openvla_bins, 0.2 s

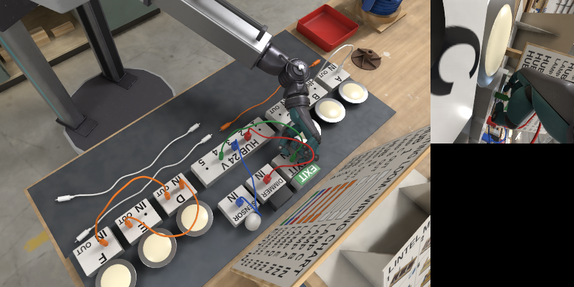R 200 45 796, -52 85 1, 82 50 -28, 10, tips 17 27 105, 17 69 105, 7 35 82, -8 31 77, -18 32 69. Base. Camera 769, 1 -49 -87

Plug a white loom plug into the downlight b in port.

129 126 127 128 128 128 29 127 129 126 128 126 128 128 128 128 128 128 128 128 128 129 128 128 128
